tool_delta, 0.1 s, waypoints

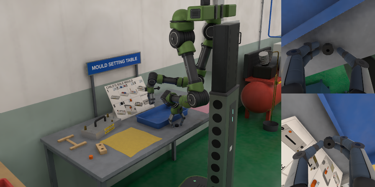R 48 740 2113, 0 100 0, 32 0 -95, 21, tips 0 -19 145, 12 19 146, -12 20 146. L 226 816 1809, 0 100 0, 97 0 24, 46, tips 0 32 146, 12 -31 147, -12 -31 147. Base. Camera 833, -2 30 95, 100 5 0

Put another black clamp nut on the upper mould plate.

R500500500500500500486t500509497i500491496m500491497 L500500500500500500498t500498500i500503500m500502500 B500500500
